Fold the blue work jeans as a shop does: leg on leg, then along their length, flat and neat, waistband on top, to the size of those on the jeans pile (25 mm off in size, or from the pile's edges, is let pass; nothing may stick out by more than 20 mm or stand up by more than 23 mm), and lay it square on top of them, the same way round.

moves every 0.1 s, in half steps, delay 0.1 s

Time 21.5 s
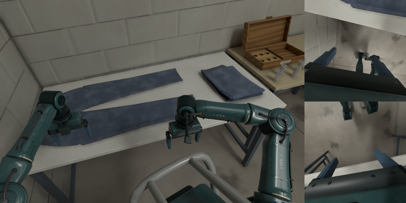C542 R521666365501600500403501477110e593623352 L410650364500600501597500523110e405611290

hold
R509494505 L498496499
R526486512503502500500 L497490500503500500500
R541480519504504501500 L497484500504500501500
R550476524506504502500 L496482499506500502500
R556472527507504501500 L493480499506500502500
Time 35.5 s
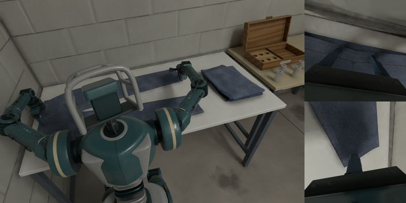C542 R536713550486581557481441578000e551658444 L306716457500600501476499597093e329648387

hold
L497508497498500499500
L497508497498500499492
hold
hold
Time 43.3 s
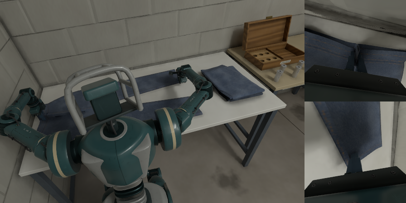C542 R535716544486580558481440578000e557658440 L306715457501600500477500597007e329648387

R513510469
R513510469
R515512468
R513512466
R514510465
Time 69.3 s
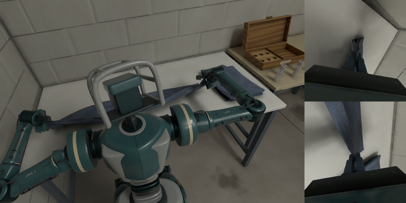C542 R571696501480580557475440576008e602655398 L340689424482582554476443578007e346672324

R502498501500502506500 L493458520499502507500
R504498501500504506500 L493454523499502507500
R503496503502504507500 L494450526499502507500
R503496503502504507500 L494448529501502508500
R504496501502504507500 L492444530501502508500
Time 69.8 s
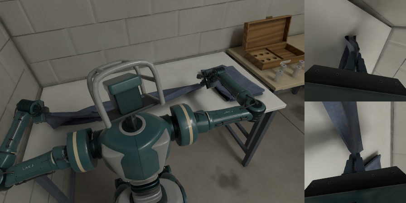C542 R570696502477579557481439577008e602655398 L338678430479582554480443580007e341664332

R503496500501504508500 L493442533501502508500
R502496501501506508500e501506496 L493438536501502508500
R502496504501506508500 L494436537499502510500
R502496504501506508500 L494436537499504510500
R502494501503506508500 L494434537499504510500
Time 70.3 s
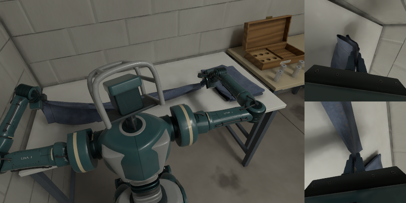C542 R570695502474577558488438577008e602656397 L337663439475581554486442581007e338653343

R502496501503506508500 L496436539502504510500e502448541
R502496501502506507500 L497434540502504510500
R503496503501506508500 L499434541502504510500
R503496503502506507500 L499436541501504508500
R503496503502506507500 L502438541501504508500
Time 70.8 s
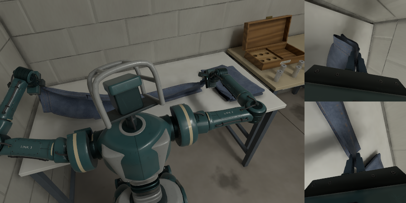C542 R570694503471574561496436577008e602656396 L337647450472579554494442581007e339640354

R503496503502506507500 L502438541502504510500
R506496502503506508500 L503440539502506510500
R506498502502506507500 L503442539502506507500e520456535
R504498501502506507500 L504444538502504507500
R503496503502506507500 L506446536503504508500
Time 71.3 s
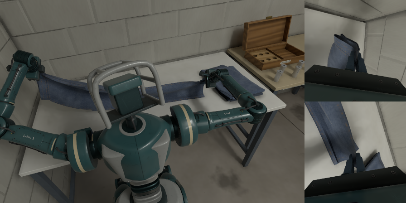C542 R570694504469572563503435576008e603656395 L338632461470578556501442581007e343628366

R503496503502506507500 L505450534502504507500
R503496503502506504500 L504454532502502507500
R504498501502506504500 L504458529502502507500
R504498501502504504500 L503462527502504507500
R504498501502504504500 L505468522
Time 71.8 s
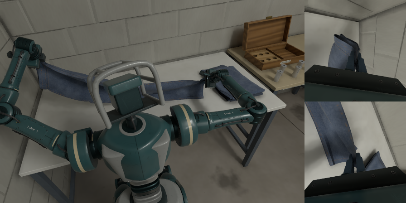C542 R570693504469569565510434575008e603656395 L339621469468576557506442581007e349620375

L502478513
hold
R503498500 L497494500503500503500
hold
hold
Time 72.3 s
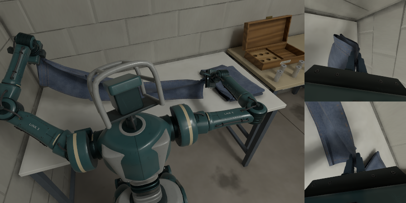C542 R570693504469569566511434574008e603656395 L340618472467575557508442581007e351617378

hold
hold
hold
hold
hold
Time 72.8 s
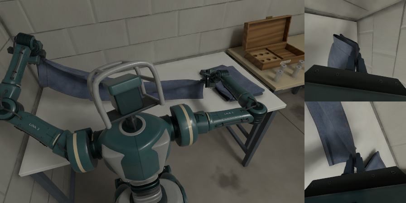C542 R570693505469569566511434574008e603656395 L340618472467575557508442581007e351618378

hold
hold
hold
hold
hold
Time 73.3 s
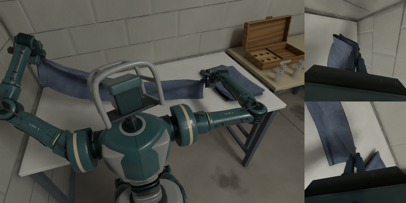C542 R570693505469569566511434574008e603656395 L340618472467575557508442581007e351618378

hold
hold
hold
R503496500 L497494497
R503484503503502500500 L494490498
R502468507506502500500 L490484499504500501500
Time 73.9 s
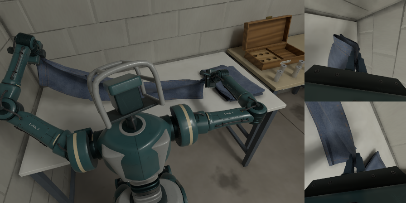C542 R570693505469569566511434574008e603656395 L340618472467575557508442581007e351618378

R499456510506500500500 L489478501506500500500
R500450513507500498500 L486476501506500500500
R500448516510502498500 L486476501507498501500
R499448520510502498500 L486476504508498499500
R498458524508502499500 L488476505508500499500
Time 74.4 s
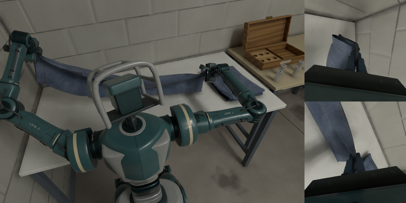C542 R569681508470565570510429570008e602656396 L337613472468573560506438579007e352617379

R498468527508502499500 L489480507508500499500
R498478533508500499500 L492482506507496501500
R497482537507498501500 L493482508506494502500
R495488543507496501500 L495484509503494503500e510486503
R492490546507496501500 L494486510503494503500
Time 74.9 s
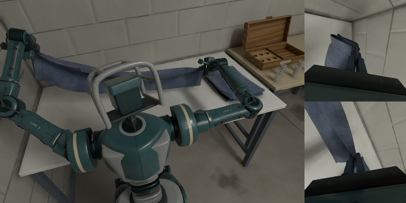C542 R567675516468561573509425566008e601655403 L335609474467571563504435576007e353616380

R491492550507496501500 L494484510506494502500
R493492554506498502500 L495488512506494502500
R492492559506498502500 L494488510504494501500
R489492562507498501500e476492550 L494488510503494503500e506496508
R488494563507498501500 L494488513505494504500e509494511
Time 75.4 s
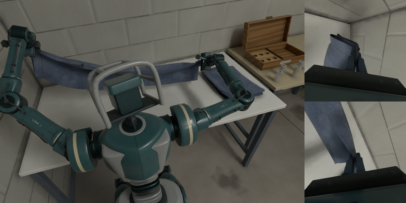C542 R564673531464557574507423563008e597655415 L335607477464570562501433575007e355613382

R489494565507498501500 L494490513506494502500
R489496565506498502500 L495492512504494501500
R489494562506498502500 L497492510503494503500
R489496559506498500500 L497492510503494503500
R492498559506498500500 L495494509
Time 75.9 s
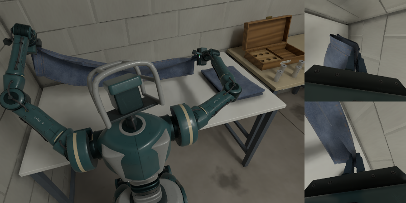C542 R559672547461553575506420560008e587655431 L334606481461568562498432573007e358612386

R493496552 L495494509503496503500
R495498543504500501500e460494534 L496496507
R498498527
hold
hold
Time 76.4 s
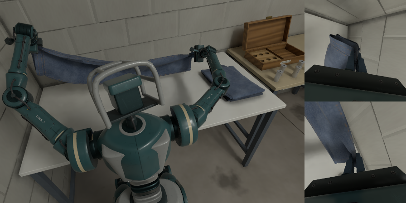C542 R557672558459551575505419558008e577654442 L334606483459567562497431573007e359612388

hold
R507498501
hold
hold
hold
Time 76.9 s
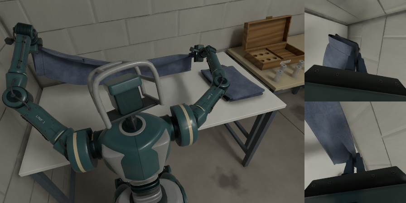C542 R557672558459551575505419558008e577654442 L334606483459567562497431573007e359612388

hold
hold
hold
hold
hold
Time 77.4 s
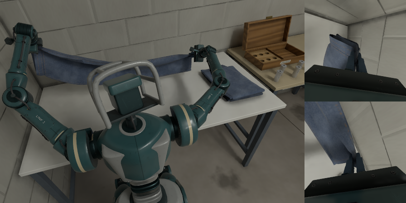C542 R557672558459551575505419558008e577654442 L334606483459567562497431573007e359612388

hold
hold
hold
hold
hold
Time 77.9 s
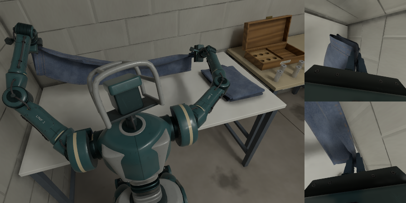C542 R557672558459551575505419558008e577654442 L334606483459567562497431573007e359612388

hold
hold
hold
hold
hold
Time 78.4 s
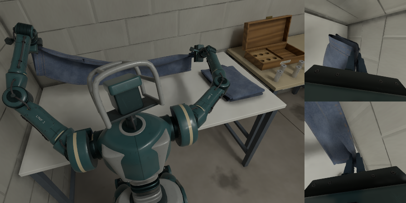C542 R557672558459551575505419558008e577654442 L334606483459567562497431573007e359612388

hold
hold
hold
hold
hold
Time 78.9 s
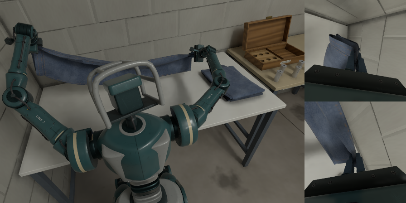C542 R557672558459551575505419558008e577654442 L334606483459567562497431573007e359612388

hold
hold
hold
hold
hold
R507500501507504501500 L496496499509500502500
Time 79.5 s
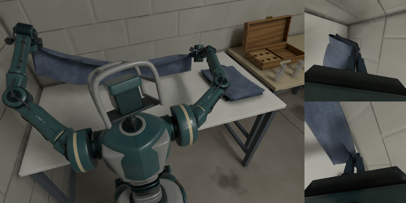C542 R557672558459551575505419558008e577654442 L334606483459567562497431573007e359612388

R507502501513506503500 L496498499515502505500
R507502501515506505500 L496502499517502504500
R506500502517506504500 L497502500519504506500
R506502502520508507500 L494504500520504507500
R506502502522508508500 L494504500523506507500
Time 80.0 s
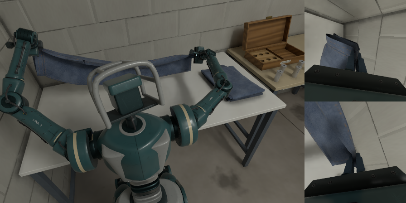C542 R557673558460543581508414550008e580657439 L334607483459559569501424565007e354616383

R507502504523508507500 L494506500525506508500
R506502505525508508500 L494506500525506508500
R507504504525510508500 L494506500525506508500e475528465
R507504504525510508500 L494506500526506506500
R507502504525510508500 L494504500526506506500
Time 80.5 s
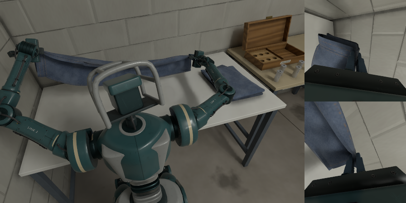C542 R556674559462523590517406531008e583663435 L333610484460542582509413549007e347624375

R507502504523510507500 L494506500523506507500
R507502504522508505500 L497504500523504507500
R509502502519508506500 L496504499522504505500
R509502502517508504500 L494502500519504506500
R509498502515508505500 L493500499515502505500
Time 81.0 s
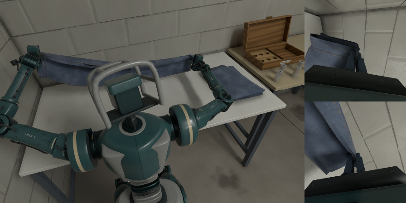C542 R556676560467503594523403512008e582675434 L332612485463523590515406530007e342631368

R510500501 L497496497510502503500
R508498499504504501500
hold
hold
R507498501502502501500
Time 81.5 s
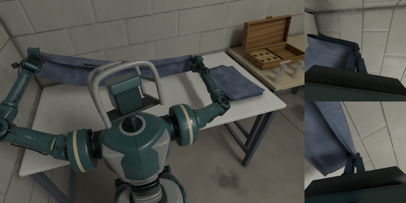C542 R557676560469497595525403505008e580681433 L332613485465516592518405524007e341634367

hold
hold
hold
hold
hold
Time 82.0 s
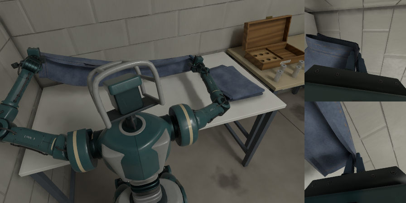C542 R557676560469496595525403505008e579682433 L332613485465516592518405524007e341634367

hold
hold
hold
hold
hold
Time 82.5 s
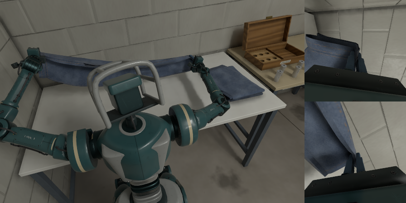C542 R557676560469496595525403505008e579682433 L332613485465516592518405524007e341634367

hold
hold
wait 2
B493500500
B478500500
B464500500
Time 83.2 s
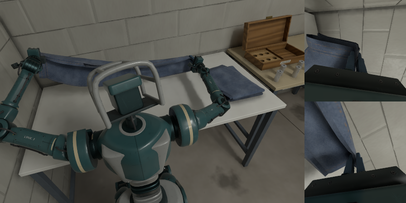C542 R557677559469497595525403505008e580682432 L332614484465517592518405524007e341634366

B459500500
B464500500
B479500500
hold
hold
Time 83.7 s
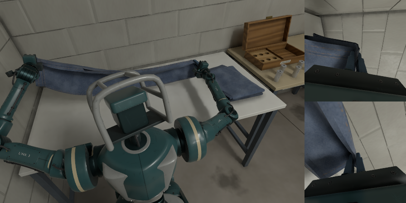C542 R561675542469496595525403504008e584682415 L337612466465516592518405523007e345634349

hold
R506496500 L495494496
hold
hold
hold
